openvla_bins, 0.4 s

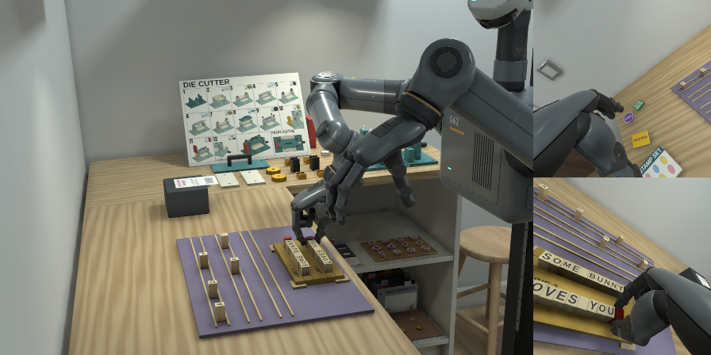R 97 135 1471, 3 95 31, -100 1 9, 5, tips 16 31 123, 25 60 125, 6 43 71, -13 40 63. L 153 39 960, 4 95 31, 96 -12 24, 96, tips 17 13 122, 29 -106 123, 6 -107 125, -18 -107 121. Camera 1449, -4 -95 -31

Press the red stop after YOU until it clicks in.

128 124 127 128 128 128 0 128 128 128 128 128 128 128 128 128 128 128 128 128 128 128 128 128 128 255 128 128 128 128 128 128 128 128 128 128 128 128
